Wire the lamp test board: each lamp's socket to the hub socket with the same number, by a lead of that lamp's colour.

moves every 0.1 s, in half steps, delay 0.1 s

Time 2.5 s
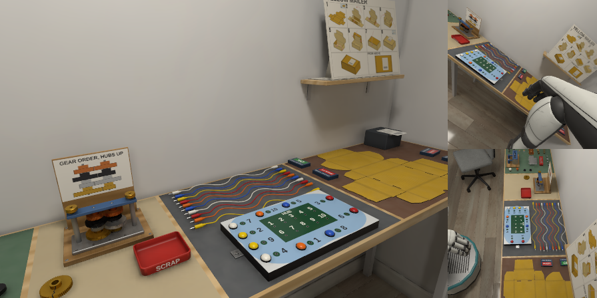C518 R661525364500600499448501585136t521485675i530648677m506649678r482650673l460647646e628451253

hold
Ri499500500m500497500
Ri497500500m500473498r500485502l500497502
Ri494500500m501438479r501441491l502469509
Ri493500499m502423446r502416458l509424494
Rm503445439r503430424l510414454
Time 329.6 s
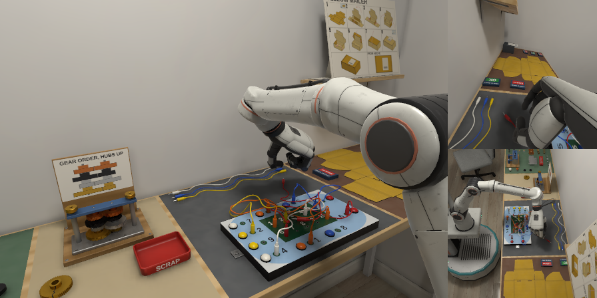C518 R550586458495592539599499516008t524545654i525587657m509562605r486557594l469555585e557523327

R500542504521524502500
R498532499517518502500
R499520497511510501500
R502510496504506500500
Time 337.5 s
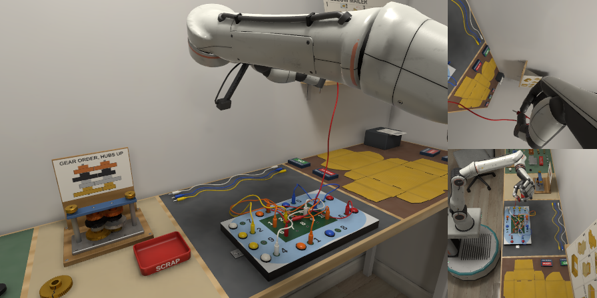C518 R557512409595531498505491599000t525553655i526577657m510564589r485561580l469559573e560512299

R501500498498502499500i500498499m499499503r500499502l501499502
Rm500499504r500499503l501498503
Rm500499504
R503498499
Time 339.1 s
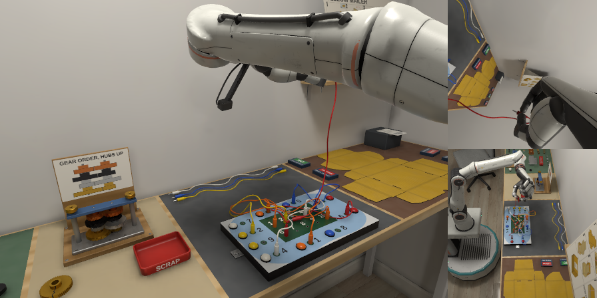C518 R557512409595530497505491599000t525553655i526578657m509562594r485560584l469558576e560512299

hold
hold
R501488498503494495500
R502474496506488489500
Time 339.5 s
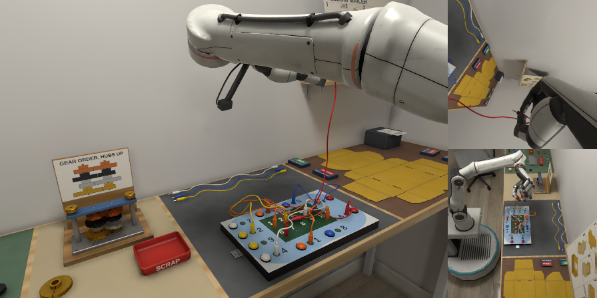C518 R557512409595530497505491599000t525553655i526578657m509562594r485560584l469558576e560512299

R503462495505486487500
R502452496505486487500
R502440496506488488500
R502432496506488489500
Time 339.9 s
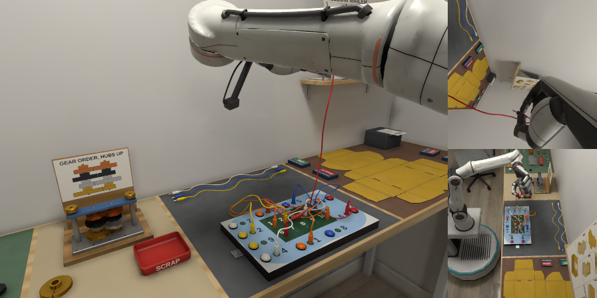C518 R557504409597521508495488599000t525553655i526578657m509562594r485560584l469558576e563511294

R500426500506488489500
R496428503506488489500
R488438505506490492500i501496498
R482448509505490494500t501504498m500501498r500500498l501501499
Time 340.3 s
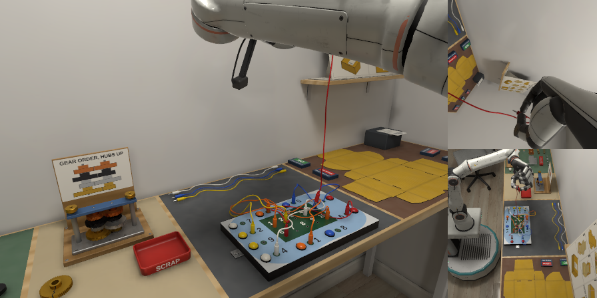C518 R557488410598513517485485598000t525553655i526578657m509562594r485560584l469558576e564511292

R474468516505488496500t501505498i501495498m500501497r500501497l500501498
R467480521504488497500i501495497m500501496r500501497l500501497
R457490527504488497500t501506497i501494497r500501497
R447492533503488499500t500506497i500495497m500500498
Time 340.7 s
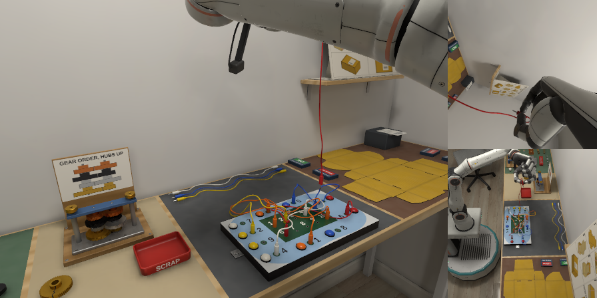C518 R551480414596510525477483596000t526553655i526577657m509563591r486561581l469559574e562511294

R440496537503488499500i501495497
R437496539503486499500
R433498542502486501500t501507497
R431498543502486501500m500501499
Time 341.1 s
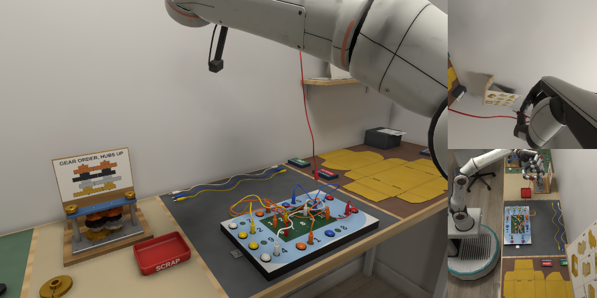C518 R537479423594509533469481593000t525553655i526577656m509563590r486561580l469559573e555514301

R431502543503486499500
R433510542503488499500
R440518539503488499500
R446528535503490499500
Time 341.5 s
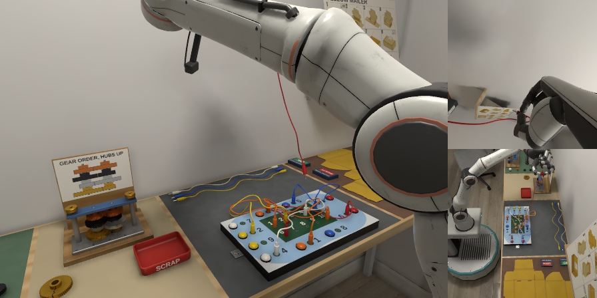C518 R522480433591509541461480590000t526553655i527577656m509564589r486561580l469559573e544519310

R457534527503492499500
R463542524502492501500
R473548518502494501500t500504498i500496499
R480550512t500503498i500498499m500499502r500500501l501500501
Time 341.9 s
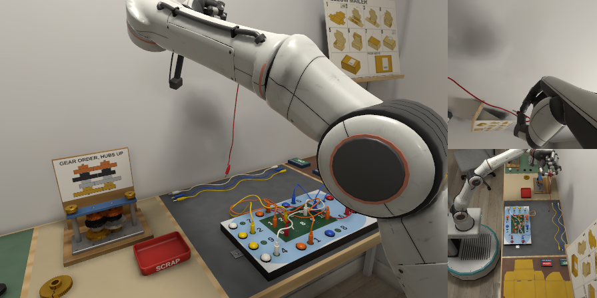C518 R510488440588509547456479587000t526553655i527577656m509564589r486561580l469559573e539523314

R487552507500498500500i500497499m500499503r500499502l501500502
R493554505499500502500t501504498m500499503
R501550503495502504500m500499503r500499502l501499502
R507546499495504506500r500500501
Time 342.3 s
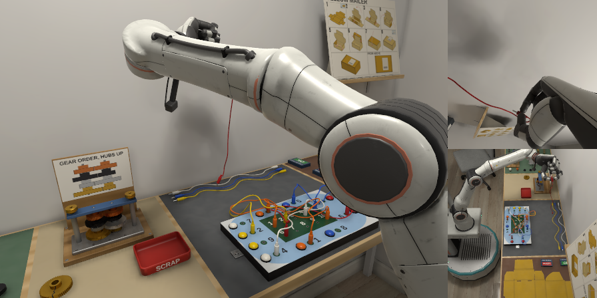C518 R507500442587509548455479587000t525553655i526577657m509563591r486560582l469559574e540522314

R518546496495506506500i501496498m500501500r500500499l501500500
R527546491495508506500m500501499
R537546490492510507500l500501499
R542546488491510509500t500505498m500500498r500501498l500501499
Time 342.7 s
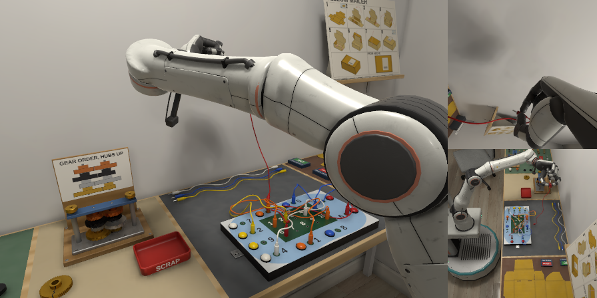C518 R510511442589514544459481589000t526553655i526577657m509563592r486560582l469558575e541521313

R546544490493512510500t501506497i501495497l500501498
R548546494494512508500t501507497
R547544500494512508500m500501499r499501499
R546540503494514508500
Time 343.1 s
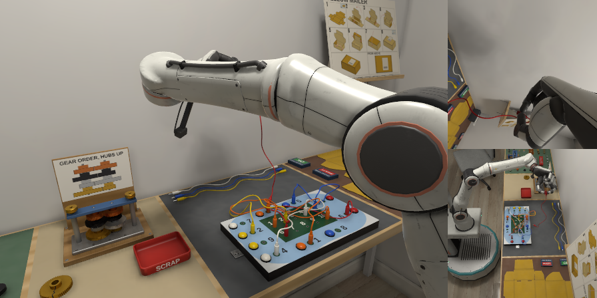C518 R519522439591521536467483593000t526553655i527577657m509563590r486561580l469559573e545519311

R547536509494516508500
R551536515494518511500t500505497i500495498m500500499r500500499
R557534520494520511500i500496498
R560534524495522509500t500503498i500498499m500499501r500499500l501500501
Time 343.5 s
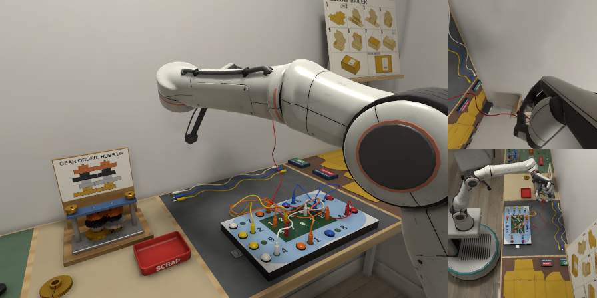C518 R530531441593528524479485597000t526553655i526577657m509564589r485561580l469559573e546520314

R560534524497524510500m500499503r500499502l501499502
R560532524497524510500t501504498i501497499m500499504r500499503
R557530520497524510500l501499502
R552532518498526508500m500500502
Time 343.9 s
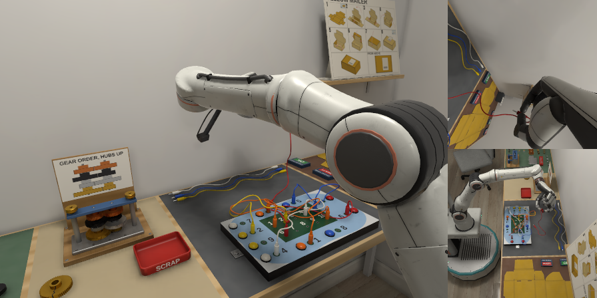C518 R542539445593536507498487599000t525553655i526577657m509563592r486560582l469559574e545525323

R544532511499524506500
R541532503499524506500t500505498i500496498m500500499r500500499l501500500
R539530491499524506500m500500498r500501498l500501499
R540532480496524507500m500501497l500501498
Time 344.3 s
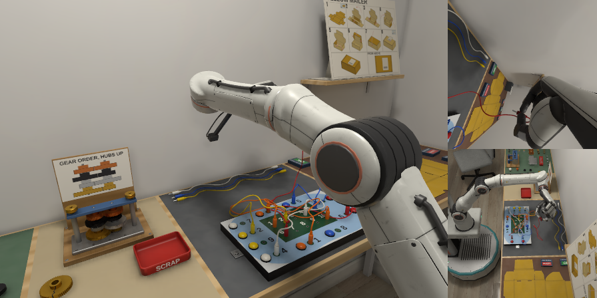C518 R552547447590542489517489598000t526553655i527577657m509563593r486560583l469558575e543531332

R539530468496526507500r500501498
R544530458499528506500t501506497i501495498m500501498r500501498
R547530452499530506500t501507497i501494497l500500499
R547528448496530507500
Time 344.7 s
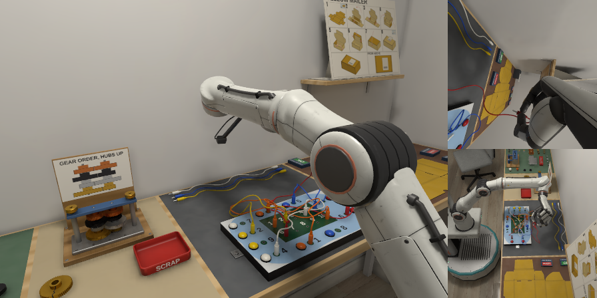C518 R561555439584547471536492593000t525553655i526577657m510564590r486561580l469559573e545532335

R541530451496530507500
R535532458499530506500
R526532466499530506500
R517534475496528507500
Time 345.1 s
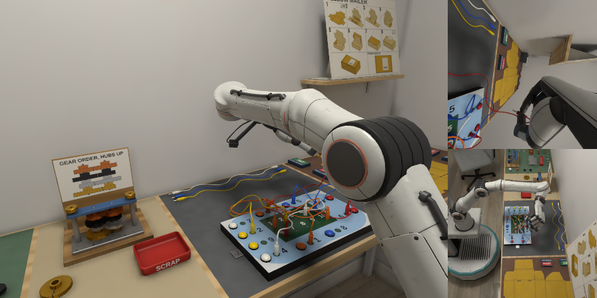C518 R569562428573551454556495582000t526553655i526577657m510564589r486561580l468559572e549531335

R512536481497526505500
R510536485498524504500
R506538488498520504500
R505538491500516504500
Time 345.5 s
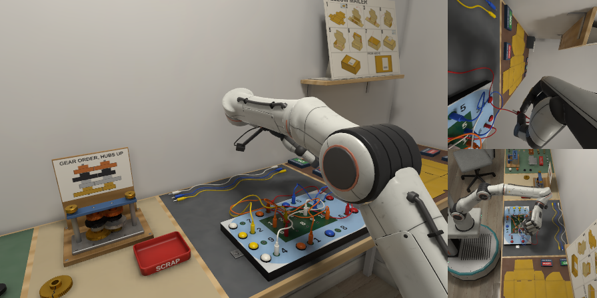C518 R571570423560554440571498570000t526553655i526577657m510564589r486561580l468559572e550535340

R503538495499510502500t501505497i501495498
R501536498499506502500t500504498i500497499l501500500
R501538498t500503498i500498499m500499502r500499502l501500502
R501538498m500499504r500498503l501499503
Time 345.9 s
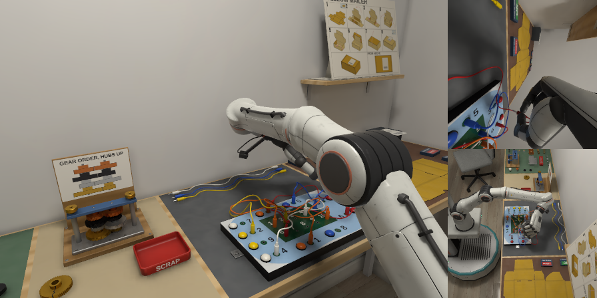C518 R571579422553554435577500564000t526553655i526577657m510564589r486561580l468559572e550538344

R501532498l501499503
R499526497m500499503r500499502
R501516498
R500508500
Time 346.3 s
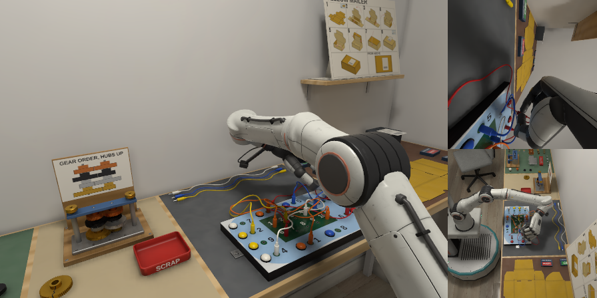C518 R571586422553554435577500563000t525553655i526577657m510563593r486559583l469558575e550539344

R500502500l501500501
hold
hold
hold
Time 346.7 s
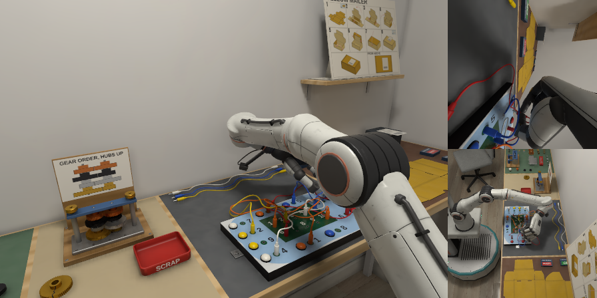C518 R571588422553554435577500563000t525553655i526577657m510562594r486559584l469558576e550539344

hold
hold
hold
hold
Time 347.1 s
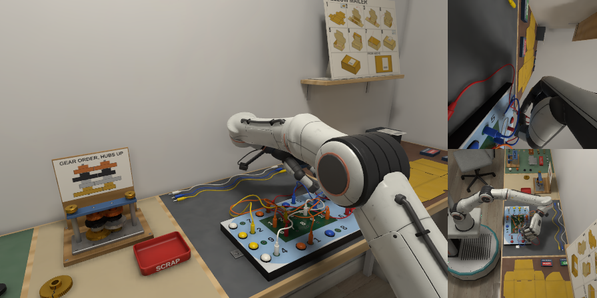C518 R571588422553555435577500563000t525553655i526577657m510562594r486559584l470558576e550539344

hold
hold
R503506495496500500500
R505512491491500500500
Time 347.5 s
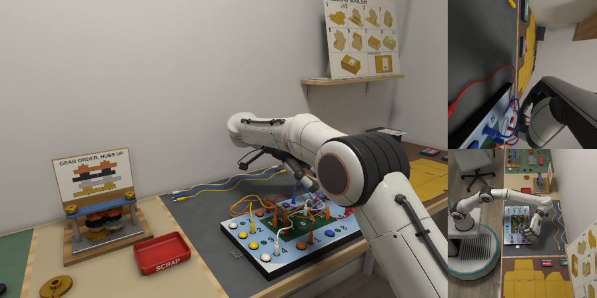C518 R571588422553555435577500563000t525553655i526577657m510562594r486559584l470558576e550539344

R504516493
R501516498498500499500
R495512506
R491504513
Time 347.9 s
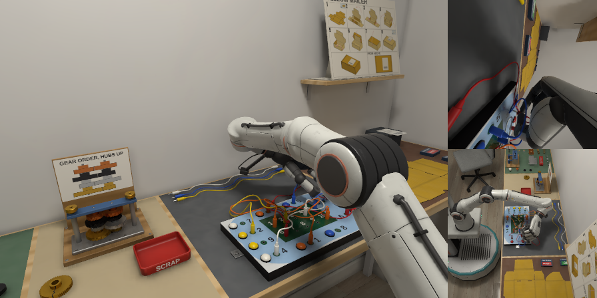C518 R572591421553552433577503563000t525553655i526577657m510562594r486559584l470558576e549540345

R491498518
R491498518
R488498519
R492498516
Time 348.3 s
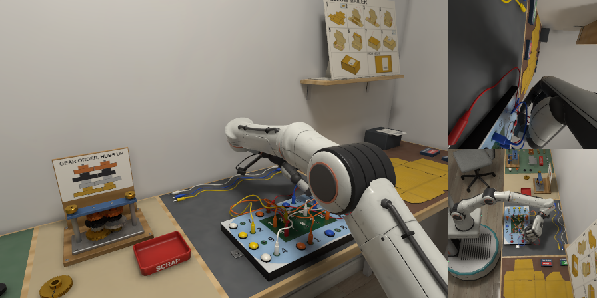C518 R569591425553552433577503563000t525553655i526578657m510562594r486559584l470558576e548545349

R500496500
R508494484
R511494479
R513498480
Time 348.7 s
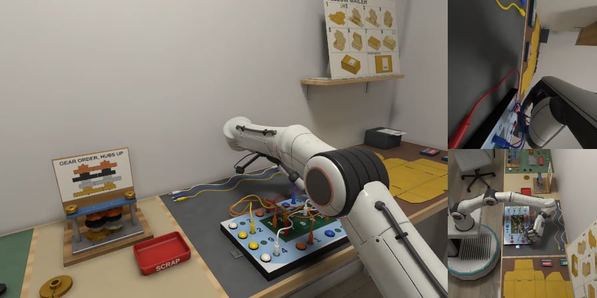C518 R569591426553551433577503563000t525553655i526578657m510562594r486559584l470558576e547546349

R511494483
R507490486
R505492491
hold
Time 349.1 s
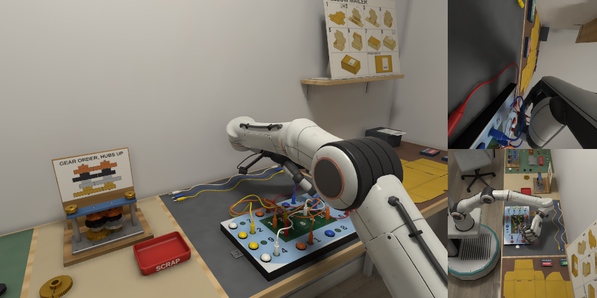C518 R571590422553552433577503563000t525553655i526578657m510562594r486559584l470558576e549541346

hold
hold
hold
R501502498504500500500
R498506499507500499500
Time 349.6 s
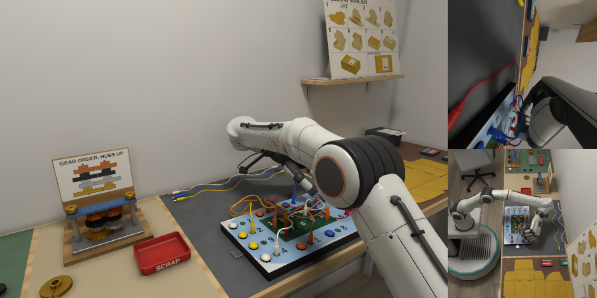C518 R571590422553552433577503563000t525553655i526578657m510562594r486559584l470558576e549541346

R498506499
R500504500502500501500
R501504498
R501506498
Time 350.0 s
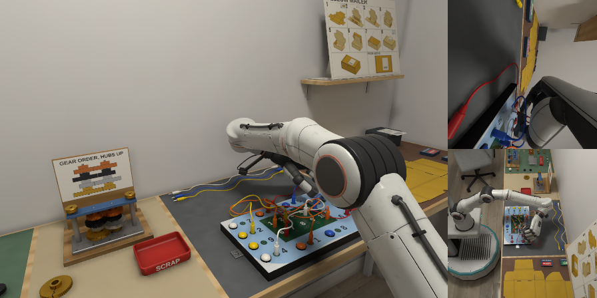C518 R571591422553554435577500563000t525553655i526578657m510562594r486559584l470558576e549540345

hold
hold
hold
hold
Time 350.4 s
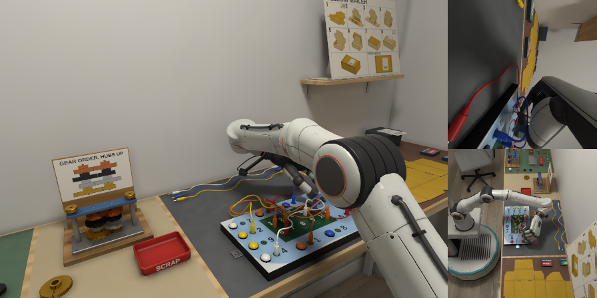C518 R571592422553554435577500563000t525553655i526578657m510562594r486559584l470558576e549540345

hold
R496500498511500492500t500505498i501495497
R494500499520500483500t500507497i501493496m500501499r499501499l500500499
R495504497515500488500t501508496i502492495m500501497r499501497l500501497
R499508497t501510496i502490495
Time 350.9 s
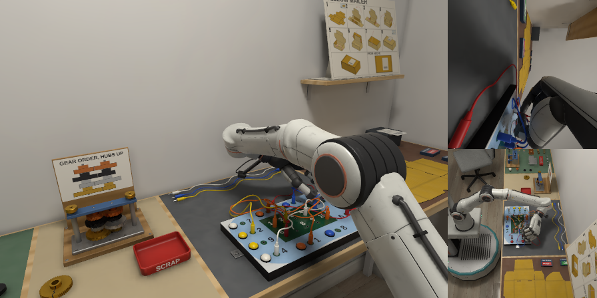C518 R570592422557555440577489563000t524554655i526578657m510563593r486560583l469558576e548539344

R501508498t501511495i502489494m500501497r500501497
R501510498t502513494i502487493l500501499
Rt503514493i503486492
Rt503516492i503484491l500500499
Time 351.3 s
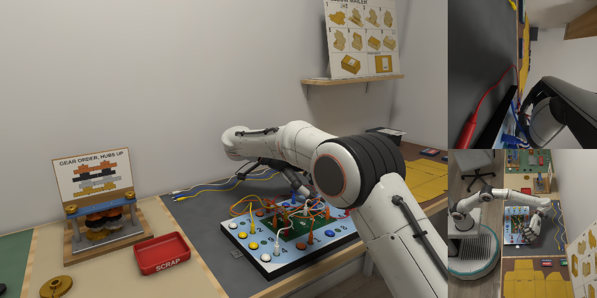C518 R570594423557556440577488563000t523554655i526578657m510564590r486561580l469559573e548539344

Rm500500499
Rr500501499
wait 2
R502502496t503514493i503486492m499500501r500500501l501500501
R502498496t502506496i501494495m499498507r500499502l501499502
Rt501498499i499503498m499498512r500498507l501498506
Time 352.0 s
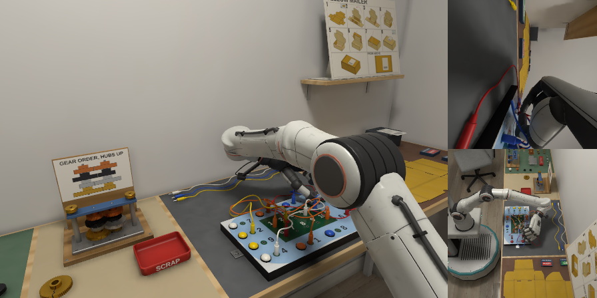C518 R570594423557556440577488563000t523554655i526578657m509564589r486561580l468559572e548539344

R502496496t501494500i499507499m500501511r500497508l501498507
R503488495t501494501i499507501m500500510l501498505
R505484494t501494501i499504501m500499505r500500503l500500502
R505484494502500501500m500500502r500500503l500500502
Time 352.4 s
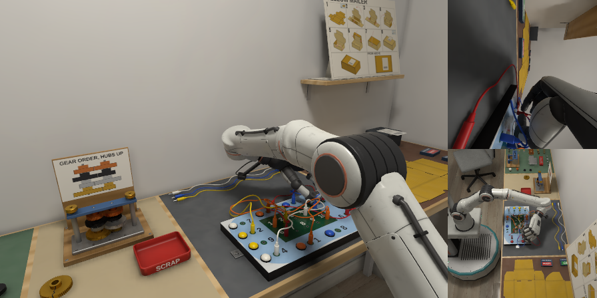C518 R570593422557556440577488563002t524550654i526584656m509563602r486558588l469557580e548539343

R505486494t500499500m500500501l501500502
Rt500501500i500499500r500500503l501500502
R502496496r500500503l501500502
Rt500503500i501497500r500499503l501499503
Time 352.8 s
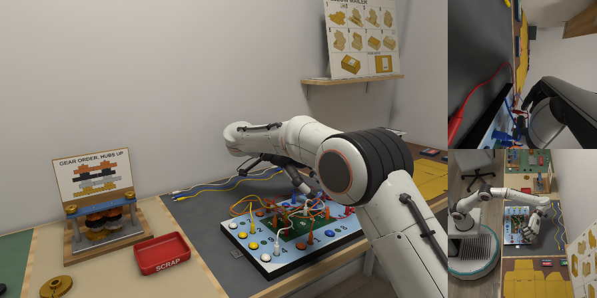C518 R571590421557557440577488563005t525547655i525585657m509562605r486558591l470556582e549537342

Rt500505500i501494500
hold
Rt499504500i500494500
Rt499503500i500494500
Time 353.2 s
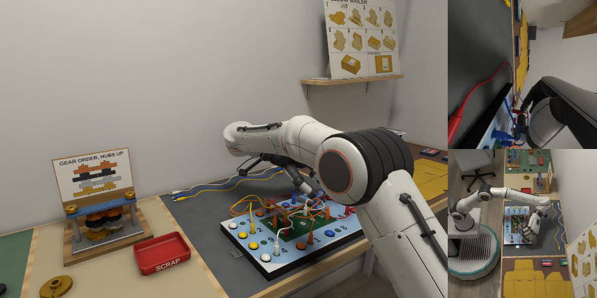C518 R571590421557556440577488563000t525552655i526580657m509562605r486557594l470555585e549537342

Rt500503500
Rt501500499i501497498
Rt501506497i502492496m500500497r500500497l500501498
Rt501511494i502488493m500499495r500500496l501500496
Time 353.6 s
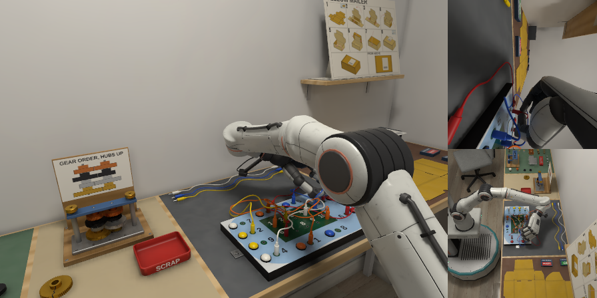C518 R571590421557556440577488563000t524554655i526577658m509561605r486557594l470555585e549537342

Rt501513494i502487493r500500496l501500496
R501500498m500500495r500500496l501501496
R501504498m500500495r500500496l501501496
R501508498r500500496
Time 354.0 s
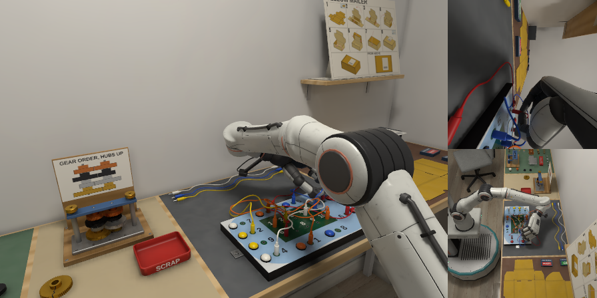C518 R571590421557556440577488563000t524555654i526575657m509561600r486557589l470556580e549537342

R502512496m500500496r500501496l500501497
R500516496m500500496r499501496l500500497
R501518494500500500500m500500496r499501496l500501497
R501516494m500501496r499501496l500501497
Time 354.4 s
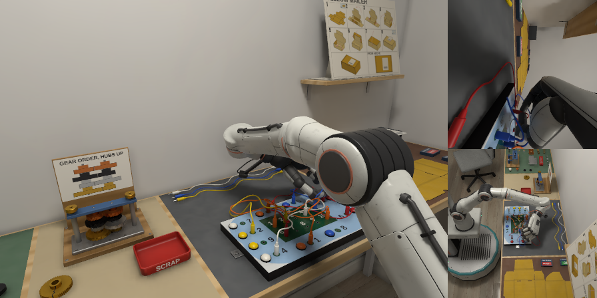C518 R571592421557557441577488563000t524555654i526576657m509561594r486558584l470557576e549537342

hold
hold
Rm500502499r500502499l500501499
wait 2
R500508496t503509497i502489495r499502499
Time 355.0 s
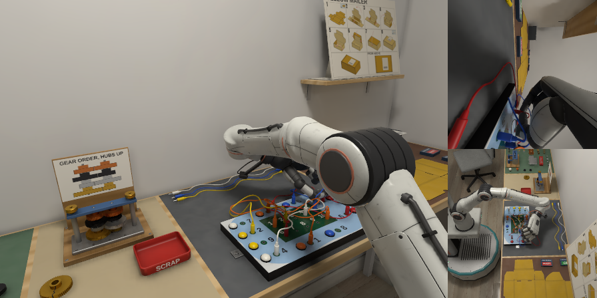C518 R572592421557557441577487563000t523556653i526576657m509564589r486560580l469559572e549537341

R500504496t503508497i502490495
R501502494t502504498i501494496m500500503r500500502l501499502
R501500494t502497500i500503498m500499506r500498505l501498505
R500500496t501493502i499508500m500496511r501495510l502496509
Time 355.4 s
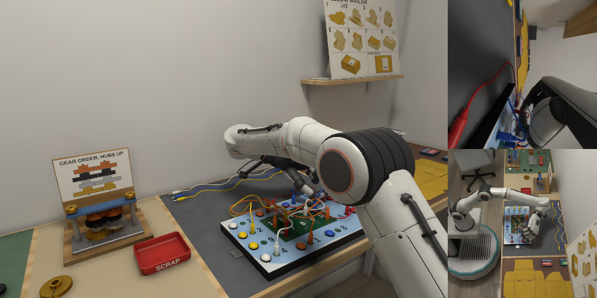C518 R571592421557557441577488563000t524556653i526577656m510564591r486560581l469559573e549537341

R499498497t501492502i499509501m499498512r500497511l501497509
R496496503t500493502i499507501
R491488509t500497500i500502500m499502505r500501504
R485470517500498500500l500500502
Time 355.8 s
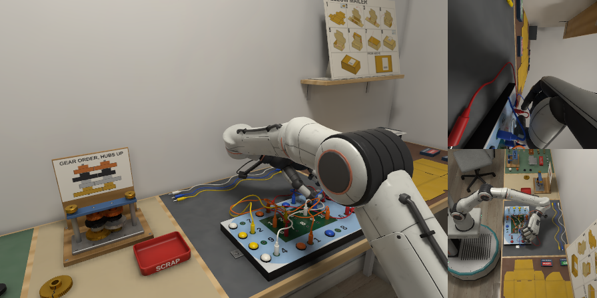C518 R571592421557557440577488563005t524547655i525586657m509561604r486557592l470555583e549537342

R484450519502496501500t500499500i500501500r500500501
R489436512503488504500t500498500m500500501
R494426503506478505500
R495432497507470508500
